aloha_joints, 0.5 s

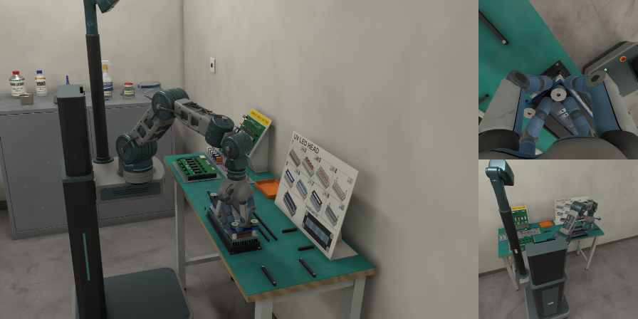R joints 94 -36 36 76 0 67 -155, 300 -555 99, 0 0 -100, -14 99 0, 33, tips 0 -26 157, 26 0 158, 0 26 157, -26 0 157. Torso joints 538. Base. Camera -122 -1736 792, 32 88 -36, 94 -33 3
[1.632, -0.631, 0.637, 1.335, -0.003, 1.169, -2.714, 0.20, 0.000, -0.026, 0.157, 0.026, 0.000, 0.158, 0.000, 0.026, 0.157, -0.026, 0.000, 0.157, 0.538, 0.000, 0.000, 0.000]

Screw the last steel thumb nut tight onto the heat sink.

[1.617, -0.612, 0.629, 1.346, -0.002, 1.165, -2.584, 0.14, 0.000, -0.020, 0.157, 0.019, 0.000, 0.157, 0.000, 0.019, 0.157, -0.019, 0.000, 0.157, 0.538, 0.000, 0.000, 0.000]
